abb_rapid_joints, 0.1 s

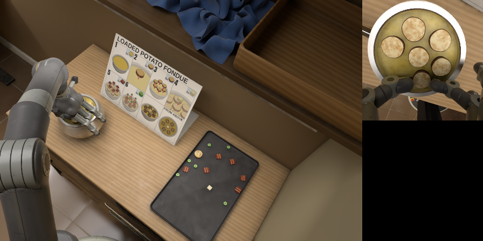R joints -56 33 6 86 -27 74 97, 372 515 903, 3 -4 -100, 60 -80 5, 26, tips 0 -27 158, 30 100 173, 0 22 160, -30 100 174. Torso joints 648. Base. Camera 285 -141 1923, 36 35 -87, 79 -61 8
MoveAbsJ [-55.8,33.3,6.0,85.8,-27.2,73.6,96.6], vmax, fine, tool0;
g_MoveTo 25.9;
Set_thumb [0.0,-27.1,158.0];
Set_index [30.3,100.3,173.4];
Set_middle [0.0,22.0,160.1];
Set_ring [-30.3,100.3,173.6];
Set_torso [647.7];
Set_base [0.0,0.0,0.0];

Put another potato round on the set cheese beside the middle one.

MoveAbsJ [-55.8,33.3,6.0,85.9,-27.2,73.6,96.7], vmax, fine, tool0;
g_MoveTo 22.0;
Set_thumb [0.0,-25.6,157.5];
Set_index [30.3,99.9,173.6];
Set_middle [0.0,20.5,159.5];
Set_ring [-30.3,100.2,173.7];
Set_base [0.1,0.0,0.0];
